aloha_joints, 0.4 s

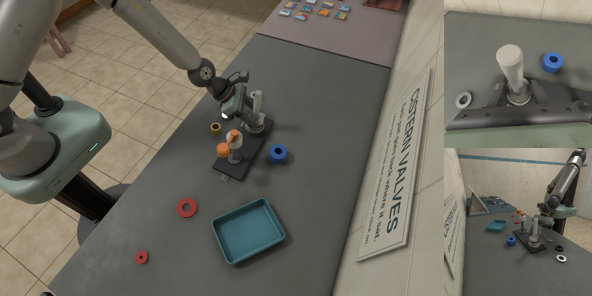R joints -75 51 -36 102 -9 -5 49, 536 445 64, 66 24 -71, 34 -94 0, 53. Torso joints 526. Camera 712 -33 646, -30 46 -83, 87 49 -4
[-1.307, 0.890, -0.632, 1.780, -0.157, -0.080, 0.853, 0.49, 0.526]

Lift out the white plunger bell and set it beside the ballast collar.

[-1.302, 0.717, -0.624, 1.776, -0.197, 0.063, 0.793, 0.39, 0.526]
